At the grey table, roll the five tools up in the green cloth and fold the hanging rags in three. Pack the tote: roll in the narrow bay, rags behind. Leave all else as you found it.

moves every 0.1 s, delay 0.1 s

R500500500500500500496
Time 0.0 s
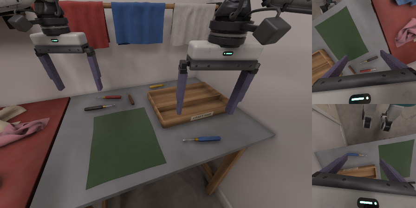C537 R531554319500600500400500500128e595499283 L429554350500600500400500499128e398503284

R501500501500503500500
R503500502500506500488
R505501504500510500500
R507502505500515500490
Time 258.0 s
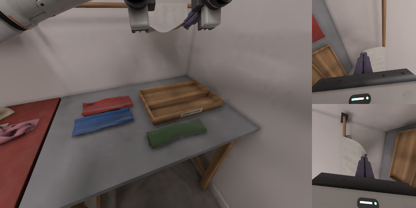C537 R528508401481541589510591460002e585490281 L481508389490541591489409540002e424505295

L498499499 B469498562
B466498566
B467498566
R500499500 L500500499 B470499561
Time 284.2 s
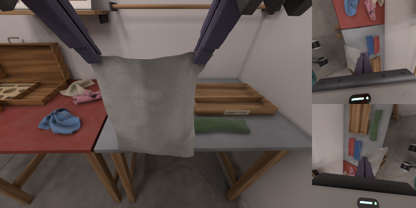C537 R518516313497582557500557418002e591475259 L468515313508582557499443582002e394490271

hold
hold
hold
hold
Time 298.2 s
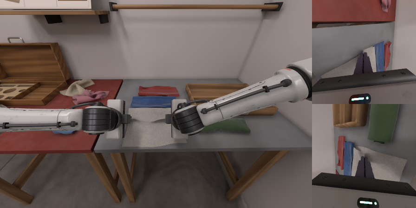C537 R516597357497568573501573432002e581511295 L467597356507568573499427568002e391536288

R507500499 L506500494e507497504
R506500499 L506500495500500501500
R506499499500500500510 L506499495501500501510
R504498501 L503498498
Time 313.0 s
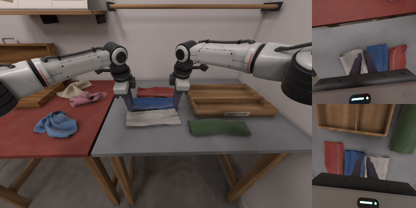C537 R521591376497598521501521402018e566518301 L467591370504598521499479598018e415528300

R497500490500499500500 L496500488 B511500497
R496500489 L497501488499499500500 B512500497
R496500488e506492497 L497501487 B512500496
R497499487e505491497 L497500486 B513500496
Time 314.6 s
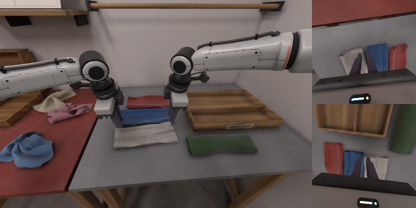C537 R513591350496598521506521402018e577507296 L459591342502598521494479598018e393528290

R495500484500498500500e503495497 L495500482499499500500 B517499495
R495500484e502495497 L495500482 B517500495
R494499484499499500500e501496498 L495500482500499500500 B516500495
R495500484499499500500e501496498 L495500482 B516500495
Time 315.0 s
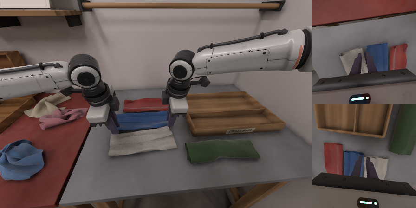C537 R511591344495598521507521403018e578506294 L458591335502598521493479598018e389528286

R496501485e501495497 L496500483499499500500 B515500495
R496501486500499500500 L496500484499499500500 B515500495
R495500486 L496501484500499500500 B514500495
R496499486500499500500 L497500485500499500500 B514500495
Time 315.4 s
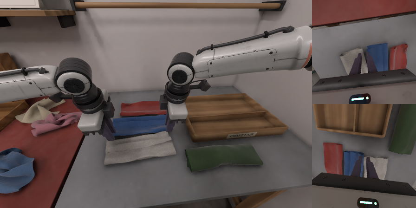C537 R510591338495598521508521403018e578504293 L456591327502598521491480598018e385528283

R496500487 L496500485e495497494 B513500496
R496500488499499500500 L496500486500499500500e495497494 B512500496
R496500488 L497500487500499500500e496498495 B511500496
R497500489500499500500 L498500488499499500500 B511500497
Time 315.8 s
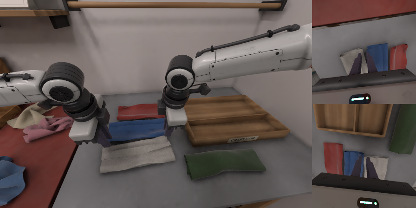C537 R508591332495598520510521403018e578502292 L454591320502598521490479597018e382527280

R497500491 L498500489499499500500 B510500497
R497500492500499500500 L497500490 B509500497
R498500492 L498500491 B508500498
R498500493 L498500493500499500500 B507500498
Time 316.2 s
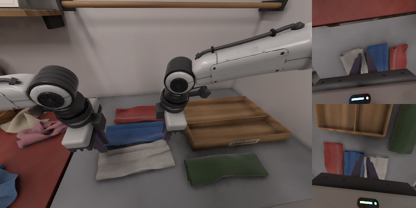C537 R506591327495598520511521403018e578501292 L453591315501598521489480597018e380527278

R498500495 L498500494 B505500498
R499500495500499500500 L499500494 B504500498
R499500496 L499500495 B504500499
R499500498 L499500497
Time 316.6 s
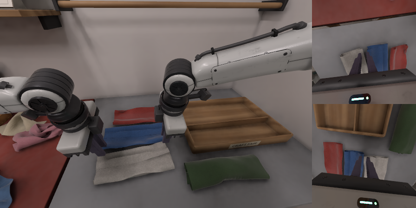C537 R506591325495598520512521403018e578501292 L452591313501598521488480597018e380527277

R499500499 L499500499 B502500500
L499499499
R499500500 L499500500
hold
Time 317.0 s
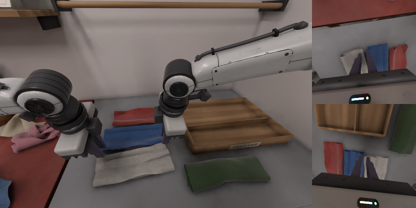C537 R505591324494598520512521403018e577501292 L452591312501598521488480597018e379527277

hold
hold
R500500498500500499509 L500498502499500501503
R501500496500500499521 L501495503498499501507
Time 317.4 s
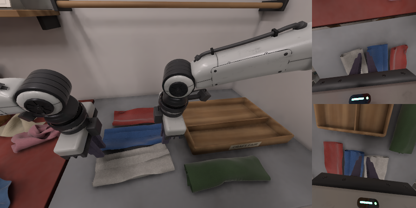C537 R505591324495598520512521403018e577500292 L452591312501598520488480597018e379527277

R501500494500500499500 L501492506498499501500
R502500493499500498525 L501492508498499502512
R501501492 L501493509497500502500
R501501492499500499503 L502494510497500501516
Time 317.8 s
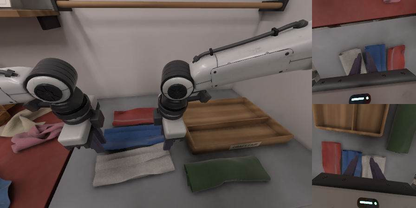C537 R506591321497598519513520403046e576500292 L452588315498599516487484598030e382525280

R501502493498500499500 L501495511498500500500
R501503493 L500496511499500500504
R501505493498500500500 L501498512498500500500
R501506494498500500500 L501498512498500500503
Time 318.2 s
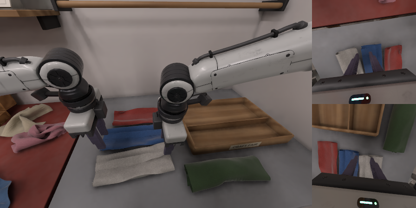C537 R506592318498598518513518402049e576500292 L453586319498599514487486598039e384524281

R501507497498500500500 L501499512499500499500
R500508498498500500500 L501500512499500499500
R500507500 L501500511498500500500
R500506500499500500500 L501500510498500500500
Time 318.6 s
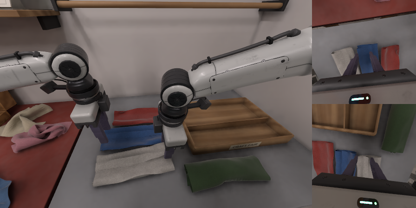C537 R506596317498599515513515402049e576502293 L453586325499599510487490599042e387525284

R500505500 L501500507
R500504500 L501500505499500500503
R500502502
R499500504 L500500501
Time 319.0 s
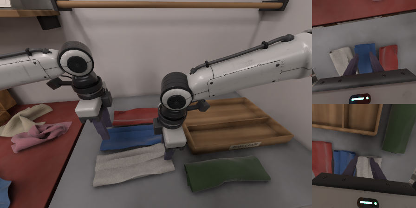C537 R506597317498599514513514402049e576503293 L453586328499600508487492599042e389525285

R499499506
R499498507
R499498507e497497499
R499497506e497496499
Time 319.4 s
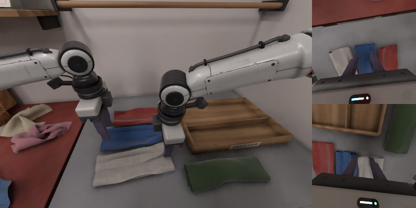C537 R506597320498599514513514402049e576504294 L453586328499600508487492599045e389525286

R499495506501500500500e499498499
R499495505502500500500
R499496506502500500500
R499497507
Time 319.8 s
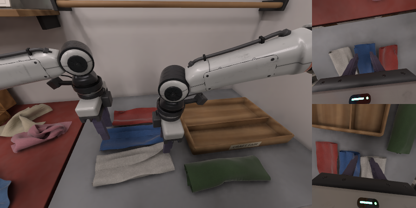C537 R505595322498599516513516402049e575502293 L453585328499600508487492599045e389525286

R499499507501500500500
R499500507
R499500507501500500500
R499500508501500500500
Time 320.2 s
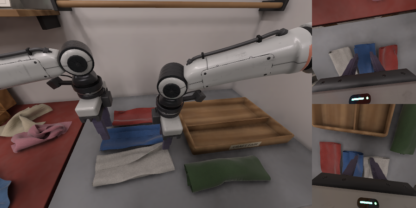C537 R505594325498599517513517402049e574503294 L453585328499600508487492599045e389525286

R499501508501500500500
R500501507501500500500
R500500507502500501500
R499499508
